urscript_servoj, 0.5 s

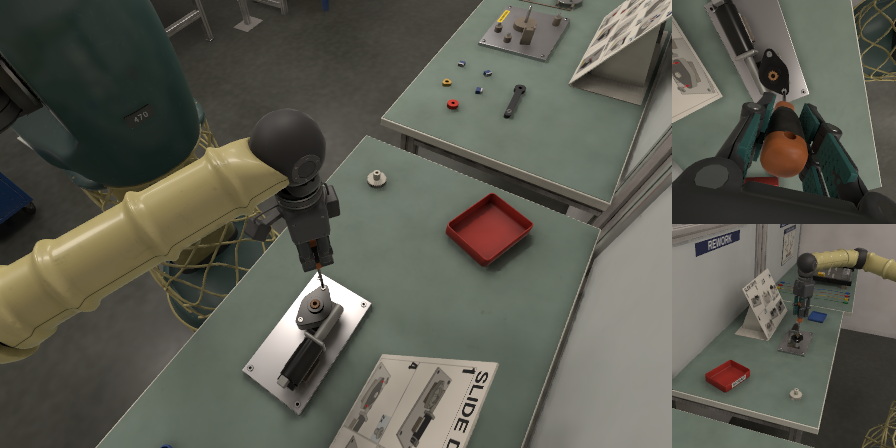R joints 94 27 94 105 95 94 -164, 686 35 213, 0 0 -100, -88 48 0, 30. Torso joints 703. Camera 960 -134 746, -44 36 -83, 71 70 -8
servoj([1.6403, 0.4703, 1.6322, 1.8241, 1.6528, 1.6437, -2.8562])
rq_move(186)
set_torso([0.703])

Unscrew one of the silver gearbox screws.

servoj([1.6565, 0.4719, 1.6244, 1.8247, 1.6664, 1.6410, -2.2905])
rq_move(207)
